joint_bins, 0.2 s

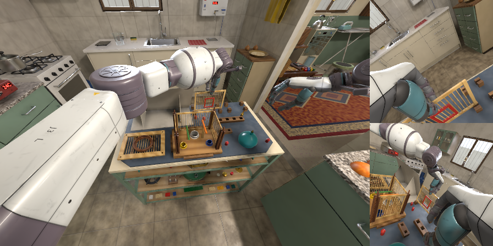R joints 105 104 -83 109 129 -44 -39, 555 -544 281, 15 27 -95, 85 47 26, 26, tips 21 35 153, 30 81 155, 6 82 155. L joints 114 -12 -93 53 56 -69 66, 854 -349 202, 0 0 -100, -99 12 0, 0, tips 22 -48 153, 30 -69 155, 5 -68 155. Torso joints 450. Base. Head -14 46. Camera 210 -19 628, 68 -16 -72, -24 -97 0

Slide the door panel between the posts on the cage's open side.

128 128 128 128 128 128 128 56 128 128 128 128 128 128 128 128 128 132 128 130 129 131 125 127 0 128 128 128 128 128 128 128 128 128 128 128 128 128 128 128
